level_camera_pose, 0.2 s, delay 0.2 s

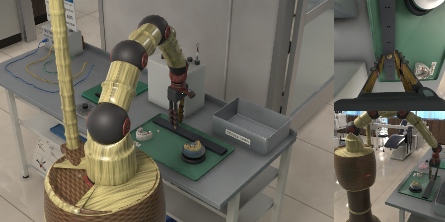R 48 1288 1926, -1 100 -1, -64 -1 -76, 32. Base. Camera 1355, 0 54 84, 100 0 0
R512822731499600499436499424032 B500500500

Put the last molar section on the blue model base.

R512827732499600499436499424032
